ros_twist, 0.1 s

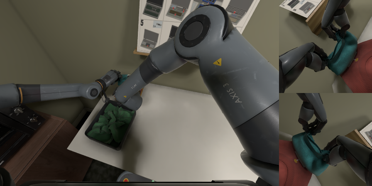R 626 27 133, 69 -22 -69, 72 23 65, 0, tips 16 45 120, 25 59 125, 6 57 125, -13 52 121. L 657 144 128, 69 -17 -70, -50 59 -63, 0, tips 17 -49 120, 25 -65 125, 6 -59 124, -13 -56 120. Base. Head 0 49. Camera 129 0 590, 66 0 -75, 0 -100 0

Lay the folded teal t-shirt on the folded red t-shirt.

right_twist: {linear: {x: -0.030, y: 0.002, z: -0.033}, angular: {x: 0.03, y: 0.24, z: 0.00}}
right_gripper: {position: 0.000}
right_thumb: {thumb_x: 0.000, thumb_y: 0.000, thumb_z: 0.000}
right_index: {index_x: 0.000, index_y: 0.000, index_z: 0.000}
right_middle: {middle_x: 0.000, middle_y: 0.000, middle_z: 0.000}
right_ring: {ring_x: 0.000, ring_y: 0.000, ring_z: 0.000}
left_twist: {linear: {x: -0.030, y: 0.005, z: -0.027}, angular: {x: 0.12, y: 0.16, z: 0.08}}
left_gripper: {position: 0.000}
left_thumb: {thumb_x: 0.000, thumb_y: 0.000, thumb_z: 0.000}
left_index: {index_x: 0.000, index_y: 0.000, index_z: 0.000}
left_middle: {middle_x: 0.000, middle_y: 0.000, middle_z: 0.000}
left_ring: {ring_x: 0.000, ring_y: 0.000, ring_z: 0.000}
cmd_vel: {linear: {x: 0.000, y: 0.000}, angular: {z: 0.00}}
head: {pan: 0.00, tilt: 0.00}
